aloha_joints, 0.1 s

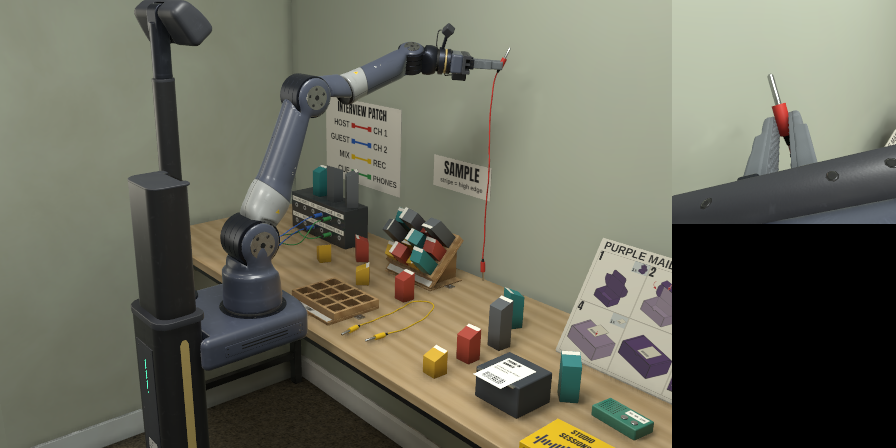R joints 1 32 42 -67 46 63, 723 -161 660, 73 -68 -7, -68 -73 0, 13. Torso joints 533. Base. Camera -806 -1466 884, 58 75 -31, 79 -61 -1
[0.022, 0.557, 0.735, -1.178, 0.798, 1.104, 0.12, 0.533, 0.000, 0.000, 0.000]

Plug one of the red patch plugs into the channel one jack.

[0.022, 0.557, 0.734, -1.178, 0.798, 1.103, 0.00, 0.533, 0.000, 0.000, 0.000]
